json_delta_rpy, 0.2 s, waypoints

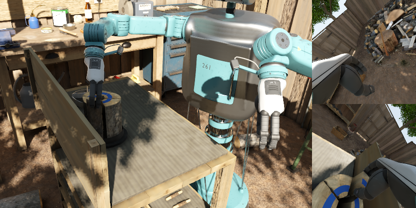R 661 -163 192, 10 -4 -99, 70 71 4, 42, tips 16 18 124, 21 75 125, 4 74 125. L 586 351 243, 3 8 -100, -87 -48 -7, 47, tips 16 -15 125, 21 -78 126, 4 -78 126. Base. Camera 1174 482 620, -69 -54 -48, -62 78 2

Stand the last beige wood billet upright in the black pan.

{"right": {"position": {"x": -4.7, "y": -2.7, "z": 0.0}, "grip": 0.28, "thumb": {"thumb_x": 1.8, "thumb_y": 22.0, "thumb_z": -5.0}, "index": {"index_x": -1.0, "index_y": -14.6, "index_z": -3.1}, "middle": {"middle_x": -0.1, "middle_y": -7.7, "middle_z": -1.8}}, "left": {"position": {"x": -0.1, "y": -0.1, "z": 0.0}, "rotation": {"roll": -0.2, "pitch": -0.4, "yaw": -0.5}, "grip": 0.51, "thumb": {"thumb_x": 0.1, "thumb_y": -0.1, "thumb_z": 0.0}, "index": {"index_x": 0.0, "index_y": -0.7, "index_z": 0.0}, "middle": {"middle_x": 0.0, "middle_y": -0.1, "middle_z": 0.0}}}
